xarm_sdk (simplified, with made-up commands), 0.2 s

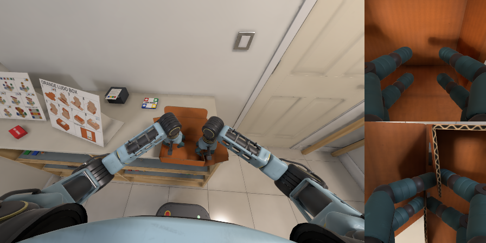R 412 -95 838, 0 1 -100, 0 100 1, 0, tips 18 7 122, 19 20 130, -19 7 125, -19 -7 126. L 436 67 869, 19 -1 -98, 5 100 0, 30, tips 19 23 131, 19 -23 131, -19 -23 131, -19 23 131. Base. Head 4 52. Camera 128 5 1446, 62 4 -79, 7 -100 0
right.set_servo_cartesian([412.0, -94.7, 837.5, 179.7, 0.0, 179.8])
right.set_gripper_position(0)
right.move_thumb(17.6, 6.7, 121.9)
right.move_index(18.6, 19.7, 129.6)
right.move_middle(-18.6, 6.6, 125.5)
right.move_ring(-18.6, -7.5, 126.3)
left.set_servo_cartesian([436.4, 66.8, 869.5, 179.8, 10.8, 177.2])
left.set_gripper_position(225)
left.move_thumb(18.6, 23.1, 131.0)
left.move_index(18.6, -22.7, 131.0)
left.move_middle(-18.6, -22.6, 130.9)
left.move_ring(-18.6, 23.2, 131.2)
base.move(0.0, 0.0, 0.0)
head.move(3.9, 51.7)

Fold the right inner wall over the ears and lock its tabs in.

right.set_servo_cartesian([412.1, -95.0, 835.1, 180.0, 0.0, 179.8])
right.move_thumb(18.0, 19.0, 112.5)
right.move_index(18.6, -1.6, 121.5)
right.move_middle(-18.6, -4.9, 118.8)
right.move_ring(-18.6, 3.4, 120.8)
left.set_servo_cartesian([440.7, 55.6, 828.3, 180.0, 7.1, 177.2])
left.set_gripper_position(228)
left.move_thumb(18.9, 23.4, 131.0)
left.move_index(18.6, -22.1, 130.9)
left.move_middle(-18.6, -22.7, 130.9)
left.move_ring(-18.6, 23.1, 131.2)
base.move(0.1, 0.0, 0.0)
